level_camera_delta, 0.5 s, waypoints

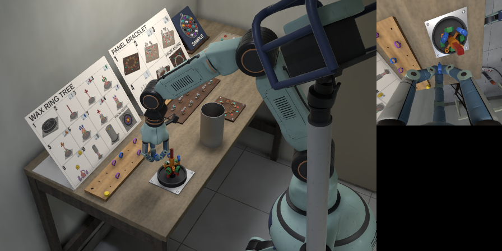R -104 1064 1080, -5 100 -2, 25 -1 -97, 2, tips 0 -9 147, 8 4 147, -8 5 147. Base. Camera 1186, 1 65 76, 100 -1 0

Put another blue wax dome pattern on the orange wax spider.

R528509507500505499498t500501499i499499499m503498498
